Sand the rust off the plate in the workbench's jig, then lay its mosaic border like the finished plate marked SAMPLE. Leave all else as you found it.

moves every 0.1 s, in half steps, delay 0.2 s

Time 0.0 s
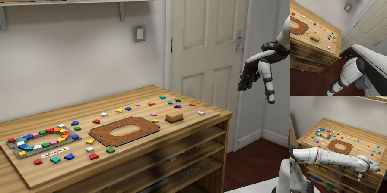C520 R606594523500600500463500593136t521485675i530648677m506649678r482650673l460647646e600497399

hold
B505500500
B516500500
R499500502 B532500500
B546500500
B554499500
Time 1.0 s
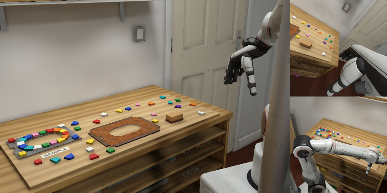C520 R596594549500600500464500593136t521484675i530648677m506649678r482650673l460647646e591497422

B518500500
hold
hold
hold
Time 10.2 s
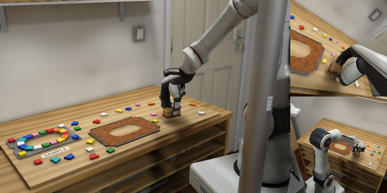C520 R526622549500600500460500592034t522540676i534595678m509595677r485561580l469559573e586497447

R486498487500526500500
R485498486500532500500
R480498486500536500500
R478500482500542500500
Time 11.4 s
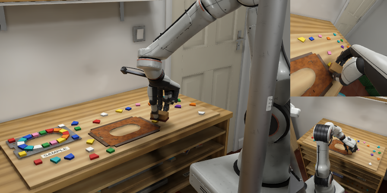C520 R512621538500600502549498587034t522540676i534595678m509595677r485561580l469559573e570499456

R482518483496534500500
R492518491496520500500
R498516496
R501508498
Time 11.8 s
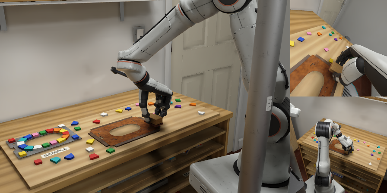C520 R506624533500600501576499565034t522540676i534595678m509595677r485561580l469559573e559504461

hold
R501498498
hold
hold
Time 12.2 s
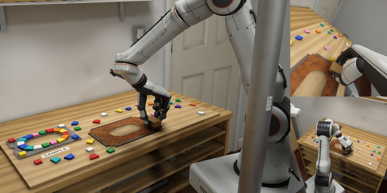C520 R505626532500600500578499563034t522540676i534595678m509595677r485561580l469559573e556505463

hold
R503502499
R503508499499502502500
R501512498
R500510500
R491510511
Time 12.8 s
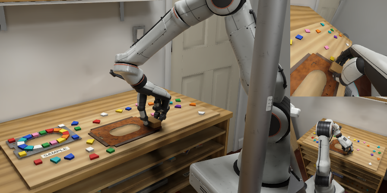C520 R505627532500600500578500562034t522540676i534595678m509595677r485561580l469559573e556505463

R472508537
R455506557
R450504566
R449504568
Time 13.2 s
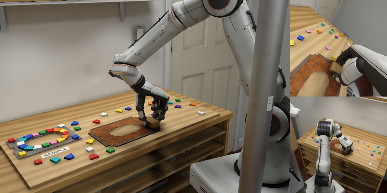C520 R502627535500600500578500562034t521540676i533595677m508595677r485561580l469559573e553507465

R450506566
R446504540
R436504495
R429504454
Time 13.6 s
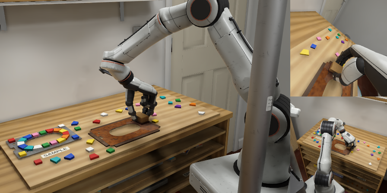C520 R491627549500600499579500562034t521540676i533595677m508595677r485561580l469559573e544514474

R428504437
R428504437501498503500
R425504438
R428504437
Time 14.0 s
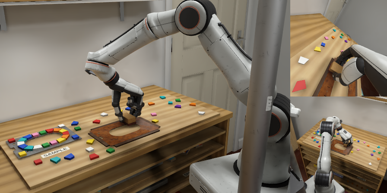C520 R477627544500600500579500562034t522540676i534595678m508595677r485561580l469559573e536520473

R428504437
R426504436
R427504439
R456504444
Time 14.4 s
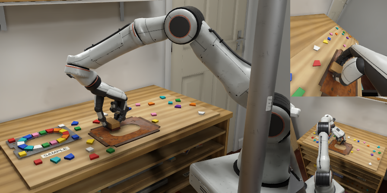C520 R461627531500600501578500562034t522540676i534595678m508595677r485561580l469559573e527525469

R522504458
R564504454
R562504437
R544504421
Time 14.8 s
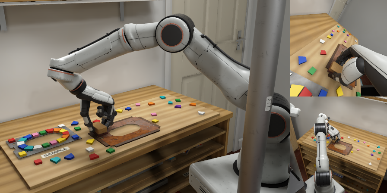C520 R451627521500600501578499563034t522540676i534595678m509595677r485561580l469559573e523528464

R537504413t501528492i498484496
R546506441
R562506497
R575506542
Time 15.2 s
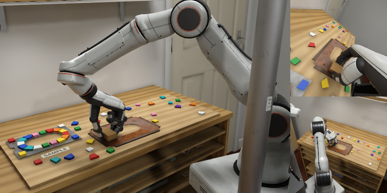C520 R462627507498600501578501563034t522540676i534595678m509595677r485561580l469559573e532518457

R580506558t502530491i498486496m500488496
R582506562
R580506561
R579506560
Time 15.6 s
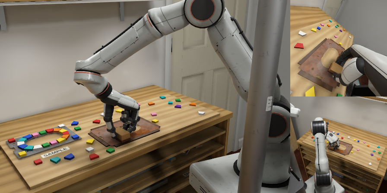C520 R475627508498600500578501563034t521538676i534593677m509594677r485561580l469559573e541511458

R579506560
R580506561
R579506560
R555506560
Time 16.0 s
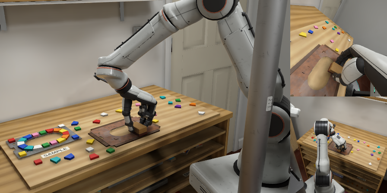C520 R493627522498600500578502563034t521538676i533593677m509594677r485561580l469559573e550507461

R506506561
R465504563
R450504566
R449506568
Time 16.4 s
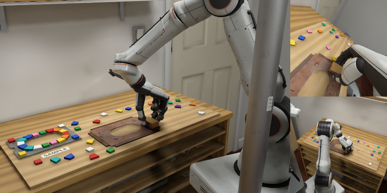C520 R502627535498600499578502563034t520539676i533593677m509594677r485561580l469559573e554506465

R451506564t505530491
R445504542
R438504496
R429504454
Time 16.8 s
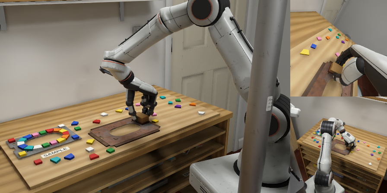C520 R491627549500600499578501562034t520539676i533593677m509595677r485561580l469559573e544514473

R426504436
R426504436
R427504439
R427504439
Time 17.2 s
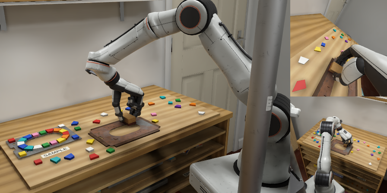C520 R477627543500600500578500562034t521539676i533594678m509595677r485561580l469559573e536519473

R428504437
R428504437
R428504437
R458504445
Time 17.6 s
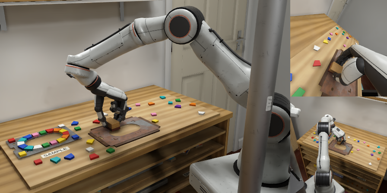C520 R461627531500600501578500562034t521539676i533594678m509595677r485561580l469559573e527525469

R521506457
R561506455
R562506437
R547506419
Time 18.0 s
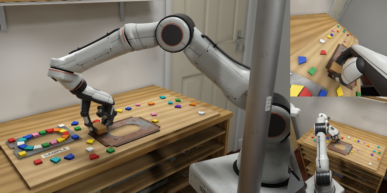C520 R453627520499600501578500563034t523539676i534594678m509594677r485561580l469559573e524528465

R539506414
R547506439
R563506495
R575506542
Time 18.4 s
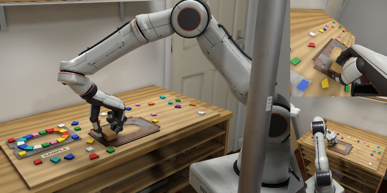C520 R462627507498600501578501563034t523539676i534594678m509594677r485561580l469559573e532518457

R579506560
R579506560
R580506561
R580506561
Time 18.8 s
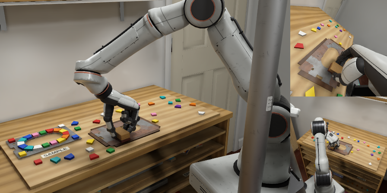C520 R476627510498600500578502563034t523539676i533594678m509594677r485561580l469559573e541511458

R580506561
R580506561
R579504560
R567506548
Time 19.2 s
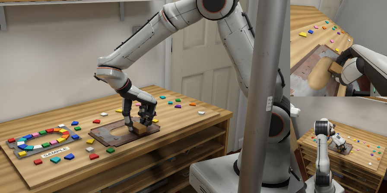C520 R493627522498600500578502563034t523539676i533594677m509594677r485561580l469559573e550507461

R539506525
hold
hold
hold
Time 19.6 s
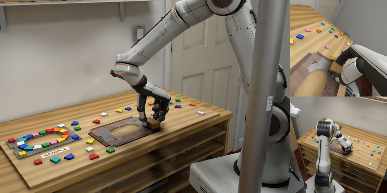C520 R504627532498600499578502563034t523539676i533594677m509594677r485561580l469559573e556505463

hold
R495506513
R473504538
R457504558
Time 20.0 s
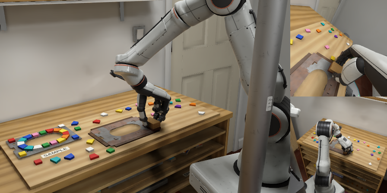C520 R505627532499600500578501563034t523539676i533594678m509594677r485561580l469559573e556505463

R451506564
R450506566
R448504565
R445504542
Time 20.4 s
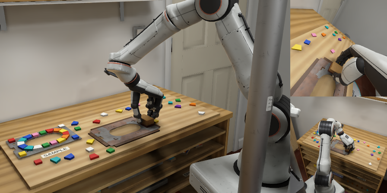C520 R497627542500600500578501562034t522539676i533594678m509594677r485561580l469559573e549510469

R439504494
R429504454
R427504439
R428504437
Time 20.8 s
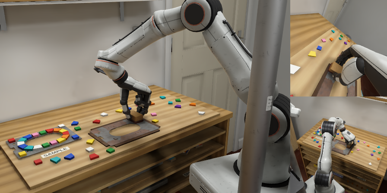C520 R486627551500600499578501562034t522539676i533594678m509594677r485561580l469559573e540517475

R428504437
R427504439
R427504439
R426504436
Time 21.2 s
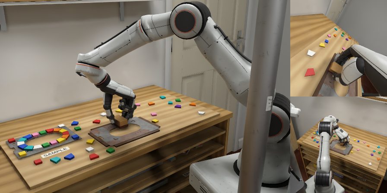C520 R469627537500600501578500562034t522539676i533594678m509595677r485561580l469559573e532522471

R428504437
R457506443t502529490
R519506456
R561504455
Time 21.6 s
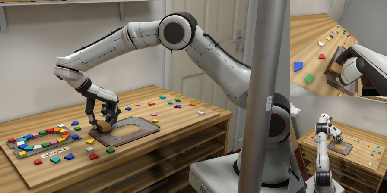C520 R453627524500600501578500562034t522539676i533594678m509595677r485561580l469559573e523529467

R562504437
R546504421
R539504414
R546504441
